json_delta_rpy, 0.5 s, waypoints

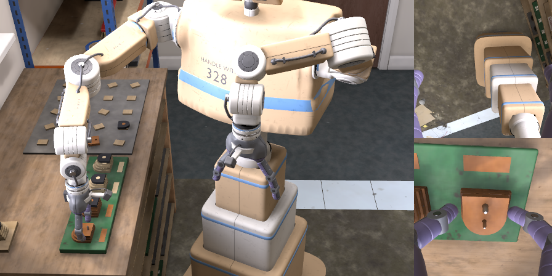R 484 -291 848, 1 -3 -100, 91 41 0, 54, tips 0 -35 146, 0 35 147. L 412 162 1123, 0 0 -100, 0 -100 0, 126, tips 0 75 146, 0 -74 147. Base. Camera 1316 557 2022, -69 -38 -61, -46 89 -3

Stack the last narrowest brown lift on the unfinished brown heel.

{"right": {"position": {"x": -8.9, "y": -4.6, "z": 20.0}, "grip": 0.33, "thumb": {"thumb_x": 0.0, "thumb_y": 4.5, "thumb_z": -1.0}, "index": {"index_x": 0.0, "index_y": -5.2, "index_z": -0.6}}, "left": {"position": {"x": -0.2, "y": -0.3, "z": -0.4}, "rotation": {"roll": 0.0, "pitch": -0.1, "yaw": 0.0}}, "base": {"forward": 0.4, "left": -0.4, "turn_left": 0.0}}
